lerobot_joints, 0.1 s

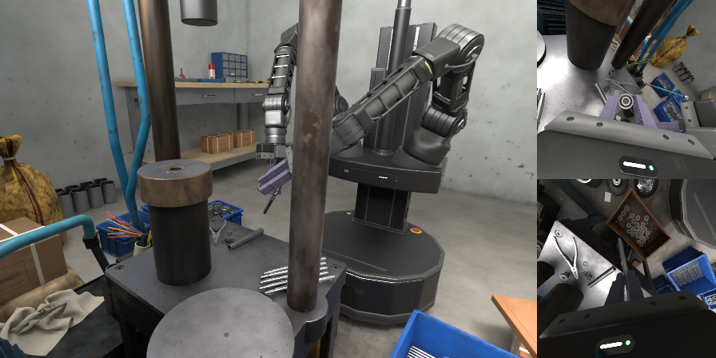R joints 7 19 5 121 155 -28 138, 503 -187 119, 24 16 -96, -83 54 -11, 11. L joints -11 47 10 96 51 17 105, 595 -160 169, 31 -72 -62, -73 -60 33, 31. Torso joints 245. Camera 1205 271 432, -78 -54 -31, -57 82 2
{"right_j1.pos": 7.3, "right_j2.pos": 19.4, "right_j3.pos": 5.4, "right_j4.pos": 120.6, "right_j5.pos": 155.3, "right_j6.pos": -27.7, "right_j7.pos": 138.0, "right_grip.pos": 10, "left_j1.pos": -11.4, "left_j2.pos": 47.1, "left_j3.pos": 10.4, "left_j4.pos": 95.8, "left_j5.pos": 51.1, "left_j6.pos": 16.9, "left_j7.pos": 104.8, "left_grip.pos": 28, "t1.pos": 245.5}

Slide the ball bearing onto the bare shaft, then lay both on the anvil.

{"right_j1.pos": 7.2, "right_j2.pos": 19.3, "right_j3.pos": 5.3, "right_j4.pos": 120.6, "right_j5.pos": 155.2, "right_j6.pos": -27.7, "right_j7.pos": 138.1, "right_grip.pos": 0, "left_j1.pos": -0.2, "left_j2.pos": 41.3, "left_j3.pos": 19.7, "left_j4.pos": 104.7, "left_j5.pos": 57.8, "left_j6.pos": 19.7, "left_j7.pos": 98.2, "left_grip.pos": 1, "t1.pos": 245.6}
